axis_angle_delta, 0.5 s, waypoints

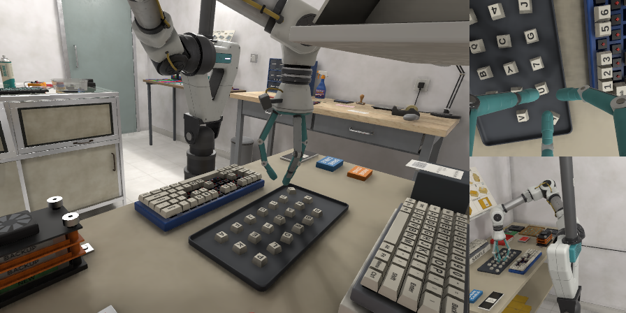R 523 -248 62, 0 0 -100, -76 65 0, 25, tips 0 -19 199, 16 10 200, -16 9 200. Base. Camera 802 -766 300, -60 73 -33, 76 65 7

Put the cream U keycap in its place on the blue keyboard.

position: 0.3 0.0 -1.5; rotation: 0.02 -0.02 1.00 4.0; gripper: 2.5; thumb: 0.0 0.0 0.0; index: 0.0 0.0 0.0; middle: 0.0 0.0 0.0
base: 0.0 0.0 0.0
